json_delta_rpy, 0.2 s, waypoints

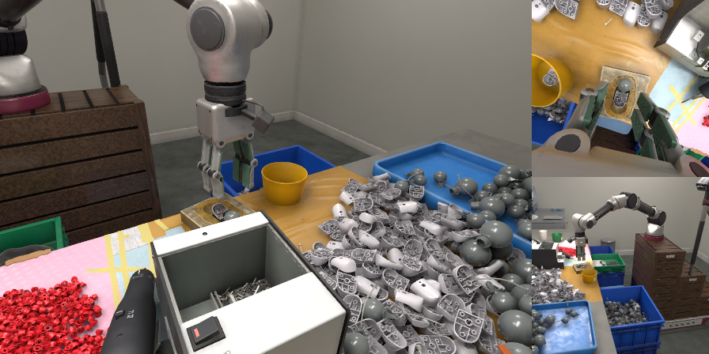R 939 261 855, 0 1 -100, 14 -99 -1, 50. Camera 1377 51 1131, -73 48 -48, 53 84 3

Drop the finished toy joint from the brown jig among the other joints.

{"arm": {"position": {"x": 1.0, "y": -3.8, "z": -22.5}, "rotation": {"roll": -0.3, "pitch": -0.5, "yaw": 0.9}}}
